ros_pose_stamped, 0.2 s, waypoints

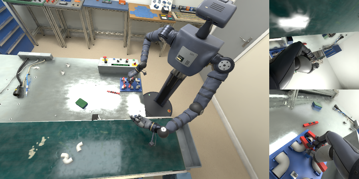R 305 -320 61, 13 6 -99, 89 -44 9, 2, tips 31 40 122, 22 63 126, 6 51 120, -10 43 56, -22 42 50. L 648 -5 266, 22 -91 35, -1 36 93, 0, tips 15 -36 125, 16 -58 126, 7 -44 74, -10 -40 66, -21 -40 59. Base. Camera 899 121 1011, -48 -30 -83, -67 73 13
right_pose: {position: {x: 0.3045, y: -0.3196, z: 0.0612}, orientation: {x: 0.845, y: 0.529, z: 0.074, w: 0.008}}
right_gripper: {position: 0.0022}
right_thumb: {thumb_x: 0.0315, thumb_y: 0.0396, thumb_z: 0.1222}
right_index: {index_x: 0.0222, index_y: 0.0626, index_z: 0.1264}
right_middle: {middle_x: 0.0055, middle_y: 0.0510, middle_z: 0.1204}
right_ring: {ring_x: -0.0099, ring_y: 0.0431, ring_z: 0.0558}
right_little: {little_x: -0.0217, little_y: 0.0417, little_z: 0.0504}
left_pose: {position: {x: 0.6481, y: -0.0054, z: 0.2661}, orientation: {x: 0.564, y: 0.090, z: 0.066, w: 0.818}}
left_gripper: {position: 0.0000}
left_thumb: {thumb_x: 0.0149, thumb_y: -0.0362, thumb_z: 0.1249}
left_index: {index_x: 0.0160, index_y: -0.0579, index_z: 0.1258}
left_middle: {middle_x: 0.0066, middle_y: -0.0437, middle_z: 0.0740}
left_ring: {ring_x: -0.0099, ring_y: -0.0399, ring_z: 0.0660}
left_little: {little_x: -0.0211, little_y: -0.0395, little_z: 0.0591}
base: {forward: 0.0000, left: 0.0000, turn_left: 0.000}

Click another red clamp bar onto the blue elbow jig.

right_pose: {position: {x: 0.3036, y: -0.3199, z: 0.0550}, orientation: {x: 0.848, y: 0.525, z: 0.075, w: 0.004}}
right_gripper: {position: 0.0000}
right_thumb: {thumb_x: 0.0116, thumb_y: 0.0716, thumb_z: 0.1047}
right_index: {index_x: 0.0189, index_y: 0.0322, index_z: 0.1123}
right_middle: {middle_x: 0.0055, middle_y: 0.0463, middle_z: 0.1192}
right_ring: {ring_x: -0.0101, ring_y: 0.0434, ring_z: 0.0556}
right_little: {little_x: -0.0213, little_y: 0.0417, little_z: 0.0503}
left_pose: {position: {x: 0.6480, y: -0.0058, z: 0.2663}, orientation: {x: 0.564, y: 0.090, z: 0.066, w: 0.818}}
left_thumb: {thumb_x: 0.0149, thumb_y: -0.0363, thumb_z: 0.1249}
left_index: {index_x: 0.0154, index_y: -0.0571, index_z: 0.1259}
left_middle: {middle_x: 0.0066, middle_y: -0.0438, middle_z: 0.0741}
left_ring: {ring_x: -0.0100, ring_y: -0.0398, ring_z: 0.0660}
left_little: {little_x: -0.0208, little_y: -0.0395, little_z: 0.0592}
